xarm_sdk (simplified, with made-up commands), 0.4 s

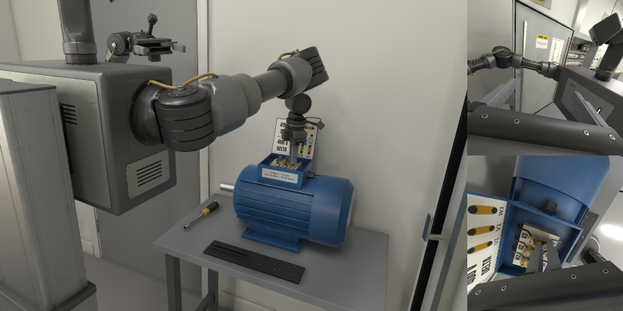R 653 -269 302, 0 0 -100, -78 -62 0, 9. L 370 61 673, -46 -89 -7, -88 46 -6, 110. Base. Camera -394 -632 701, 81 47 -33, 51 -86 2
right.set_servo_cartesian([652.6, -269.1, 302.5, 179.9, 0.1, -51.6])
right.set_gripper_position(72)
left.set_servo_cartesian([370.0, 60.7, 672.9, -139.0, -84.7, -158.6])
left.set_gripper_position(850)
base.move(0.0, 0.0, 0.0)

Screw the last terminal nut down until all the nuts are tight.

right.set_servo_cartesian([652.2, -268.2, 303.3, 180.0, 0.1, -104.4])
right.set_gripper_position(52)
left.set_servo_cartesian([369.6, 60.8, 673.0, -138.8, -84.7, -158.8])
